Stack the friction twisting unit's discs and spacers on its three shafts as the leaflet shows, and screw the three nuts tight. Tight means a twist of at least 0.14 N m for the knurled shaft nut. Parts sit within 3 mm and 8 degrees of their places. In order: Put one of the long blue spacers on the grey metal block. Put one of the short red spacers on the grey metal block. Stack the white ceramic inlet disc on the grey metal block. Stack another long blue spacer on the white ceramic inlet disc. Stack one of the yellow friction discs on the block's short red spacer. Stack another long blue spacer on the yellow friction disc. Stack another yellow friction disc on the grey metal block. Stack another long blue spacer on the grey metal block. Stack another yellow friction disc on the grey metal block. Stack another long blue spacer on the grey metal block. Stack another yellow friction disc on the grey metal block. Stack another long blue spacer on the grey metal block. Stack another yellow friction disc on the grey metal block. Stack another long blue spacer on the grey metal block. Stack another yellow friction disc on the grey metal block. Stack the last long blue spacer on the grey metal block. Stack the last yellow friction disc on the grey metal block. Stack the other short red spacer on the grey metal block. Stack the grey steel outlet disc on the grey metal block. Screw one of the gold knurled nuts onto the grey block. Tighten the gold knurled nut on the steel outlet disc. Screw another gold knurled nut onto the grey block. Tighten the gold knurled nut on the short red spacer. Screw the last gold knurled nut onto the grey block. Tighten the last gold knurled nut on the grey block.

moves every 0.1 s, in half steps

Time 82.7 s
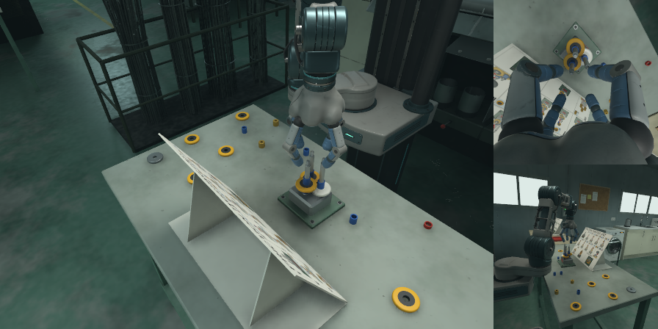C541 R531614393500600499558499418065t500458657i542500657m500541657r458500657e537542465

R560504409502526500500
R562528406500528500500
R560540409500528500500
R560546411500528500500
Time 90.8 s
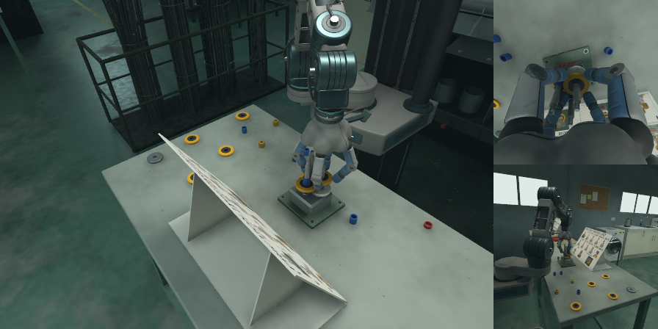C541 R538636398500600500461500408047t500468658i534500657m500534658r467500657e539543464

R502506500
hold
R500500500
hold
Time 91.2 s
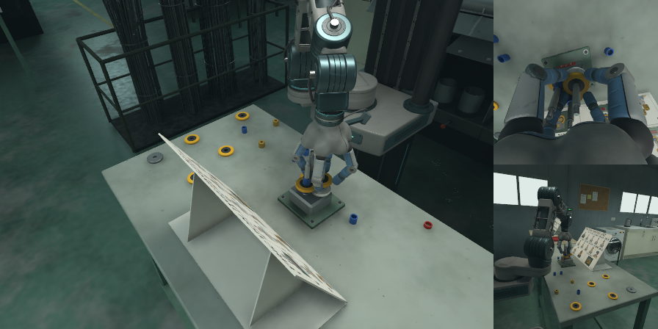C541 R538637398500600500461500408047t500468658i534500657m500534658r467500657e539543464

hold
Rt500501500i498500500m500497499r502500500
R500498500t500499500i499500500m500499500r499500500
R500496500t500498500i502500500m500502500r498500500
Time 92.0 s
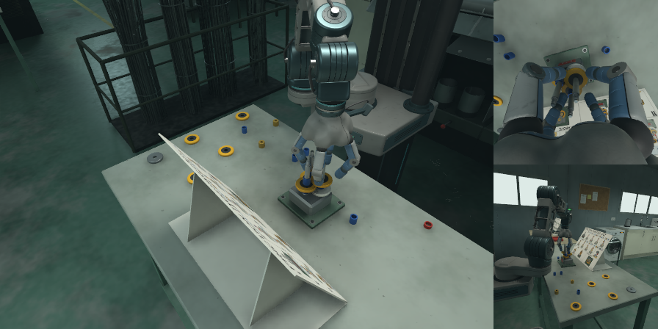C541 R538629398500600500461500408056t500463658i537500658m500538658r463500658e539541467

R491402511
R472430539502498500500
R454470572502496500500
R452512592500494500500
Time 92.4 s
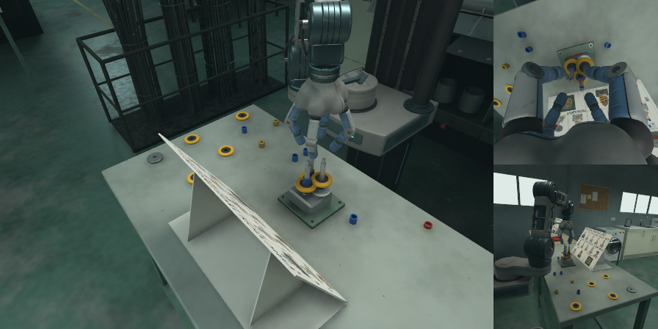C541 R533615405500600500462500407056t500463658i537500658m500538658r463500658e538539477

R461538597500492500500
R474558593502490500500
R482568589502492500500
R490576586500492500500
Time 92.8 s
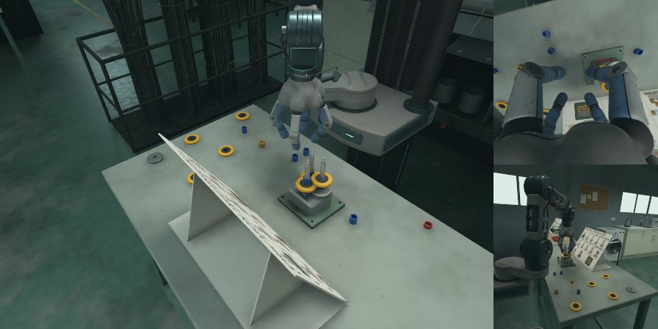C541 R527626425500600500468500405057t500463658i537500658m500538658r463500658e538538492

R497580581500492500500
R504586570500492500500
R509586559500494500500
R509576543502496500500
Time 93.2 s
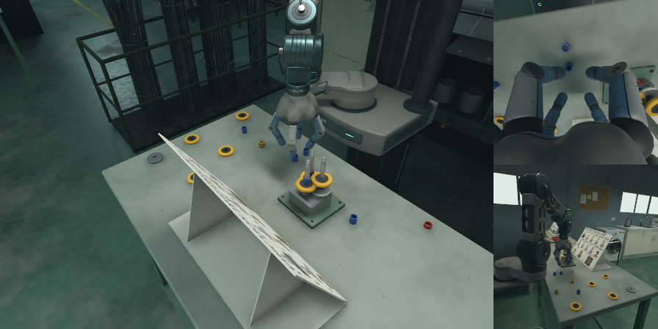C541 R527644440500600500474500404057t500462658i537500658m500538658r463500658e539537498

R505562528
R501536512
R500512504
hold
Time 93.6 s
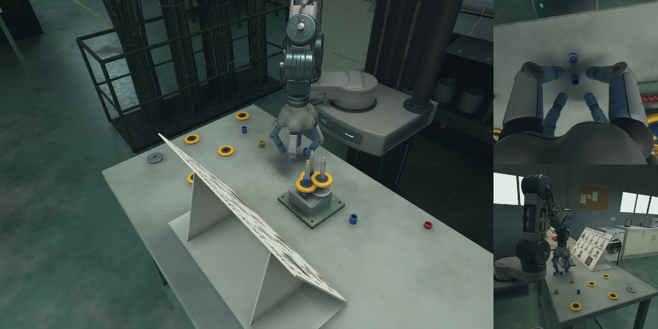C541 R528652444500600501474501403057t500462658i537500658m500538658r463500658e538538495

hold
hold
R500514498t500513500i487500500m500486500r512500500
R498526500498500500500
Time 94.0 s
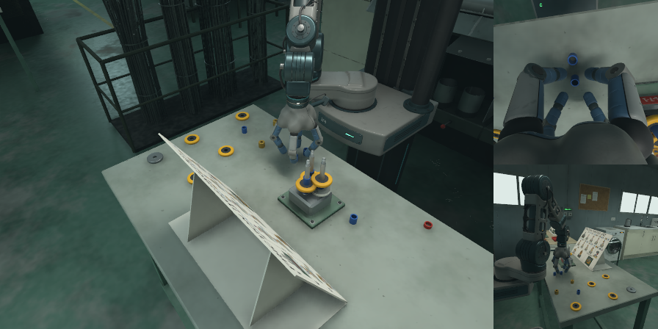C541 R528653443500600500474500403051t500466658i535500658m500535658r465500658e538538494

R498528500t500514500i487500500m500486499r512500500
R498518502t500512500i487500500m500487499r513500500
R500510500t500506500i494500500m500493500r506500500e500508496
Rt500504500i494500500m500494500r506500500
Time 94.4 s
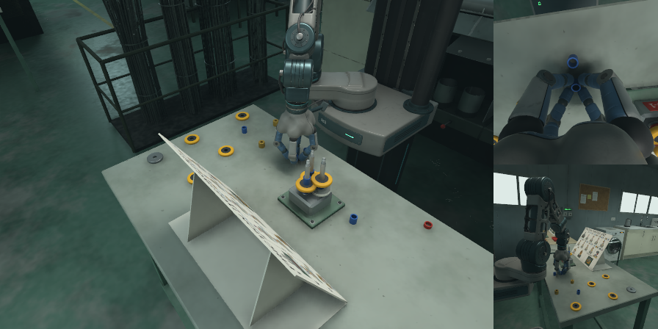C541 R528658443500600500474500403017t500482658i519500658m500519658r480500658e537539491

Rt500504498i495500498m500496498r504500498
Rt500507497i491500496m500492496r509500496
Rt500508496i489500495m500490495r510500495
Rt500507497i491500496m500491496r508500496
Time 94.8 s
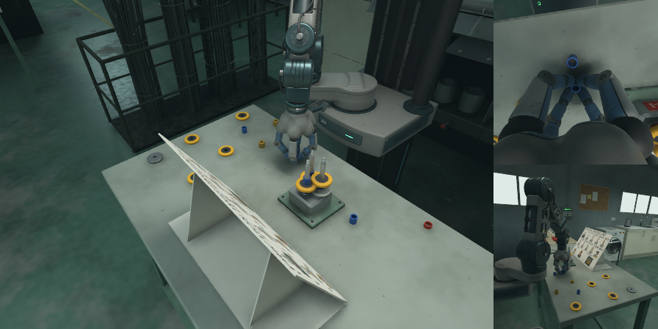C541 R528657443500600500474500403013t500484657i516500657m500517657r483500657e537539492

Ri492500496
Rm500492496r507500497
Rt500506497
Ri493500496m500493496
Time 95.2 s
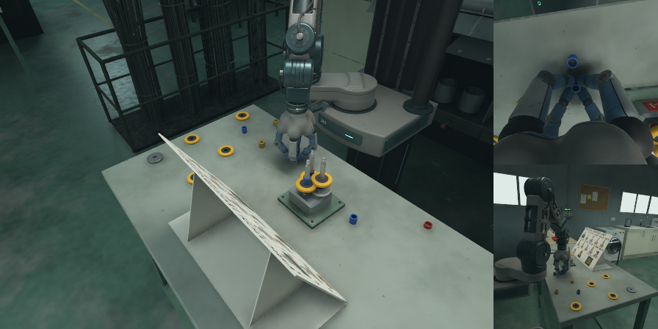C541 R528657443500600500474500403013t500484657i516500657m500517657r483500657e537539492

Rt500505498
hold
R500496500t500506497i491500496m500491496r508500496
R500492500t500507497m500490496r509500496
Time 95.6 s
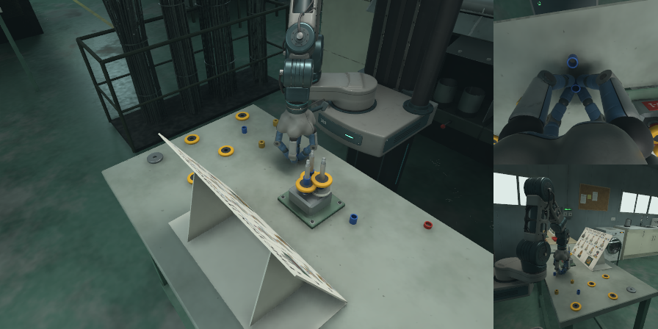C541 R528657443500600500474500403013t500484657i516500657m500517657r483500657e537539492

R500488500
R500482500
R501466494t500505498i494501497m500494497r505501498
R503446488t500504498i495501498m500495498r504501498
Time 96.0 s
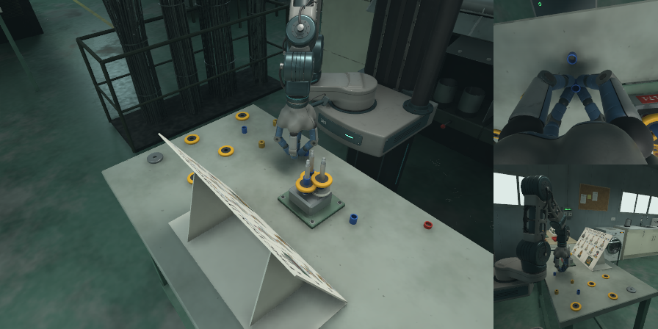C541 R528653443500600499474500403013t500484657i516500657m500517657r483500657e538539495

R507426473502502500500
R509412459502506500500i495501498r505501498
R512408442500508500500i494501497m500494497
R514410432500508500500i494501497m500493497
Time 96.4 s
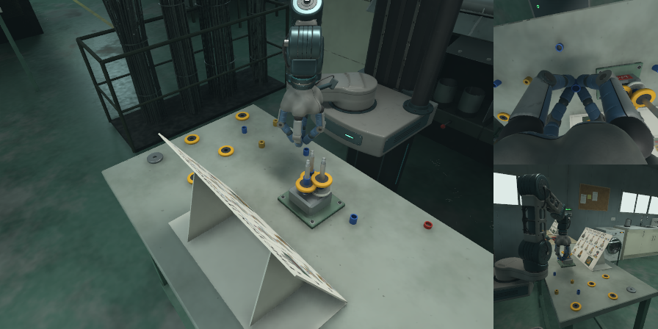C541 R529635435500600499471499404014t500484657i516500657m500517657r483500657e539538499

R518414426502508500500i494501497r505501497
R519420419502508500500i494501497r506501497
R520428411500510500500
R521436405500510500500t500505498i493501497r506501498
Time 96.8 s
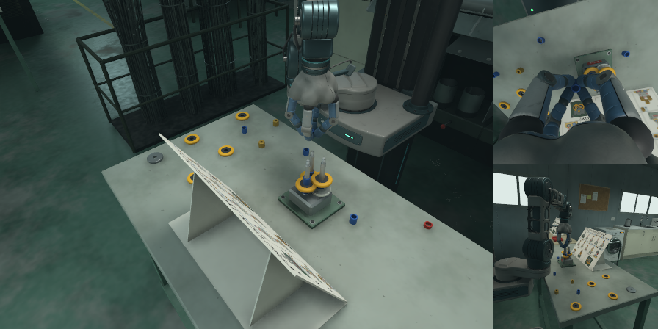C541 R534617416500600500464500407014t500484657i516500657m500517657r483500657e539538489

R523454401500508500500i493501497m500493496r506501497
R521474401500506500500i493501497r507501497
R517504424i493501497m500493497r506501497
R513526452
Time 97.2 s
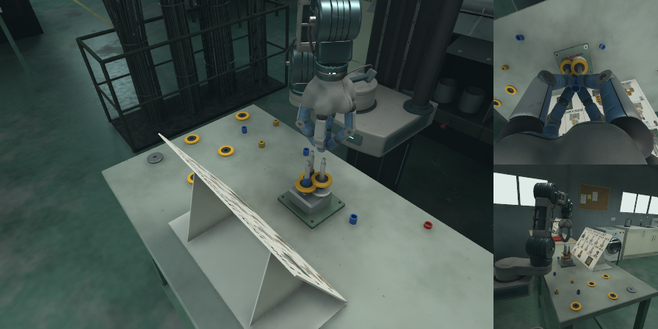C541 R538613399500600501461501408013t500484657i516500657m500517657r483500657e540540472

R506524479i494501497r506501497
hold
R500502498t500504498i495501498m500495498r504501498
Rt500503498i496501498m500496498r503501498
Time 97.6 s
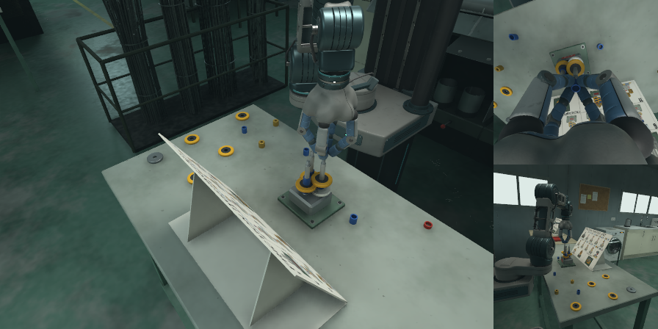C541 R538616397500600500461500408014t500484657i516500657m500517657r483500657e540540469

Rt500503499i497501499r503501499
R500504502i496501498m500495498r504501499
R500512504t500505498i494501497m500493497r506501498
R500520504i494501497r506501497
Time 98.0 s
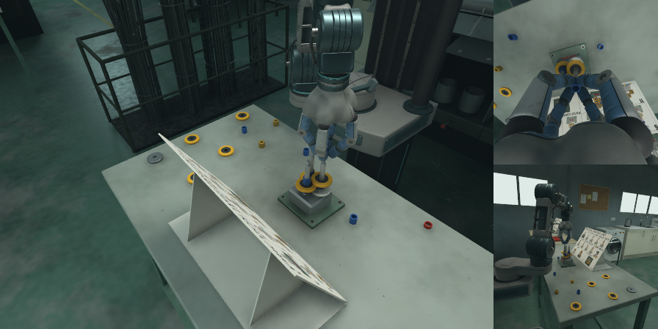C541 R538617398500600500461500408014t500484658i516500657m500517657r483500657e540540469

R500522502t500504498i495501498m500495498r504501498
R500522500i496501498m500496498r503501498
R500520500t500503498i497501498r503501498
R500530500t500503499i497501499r503501499
